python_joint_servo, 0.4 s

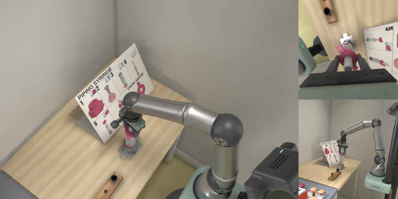R joints -30 9 -27 112 5 61 102, 460 40 181, 0 0 -100, 98 -20 0, 55. Torso joints 428. Camera 147 532 1300, 25 -50 -83, -83 -56 8
arm.servo_j([-0.523, 0.154, -0.471, 1.947, 0.081, 1.058, 1.788])
arm.gripper.move(0.055)
torso.move(0.428)

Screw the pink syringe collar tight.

arm.servo_j([-0.587, 0.162, -0.543, 1.947, 0.093, 1.061, 2.590])
arm.gripper.move(0.051)
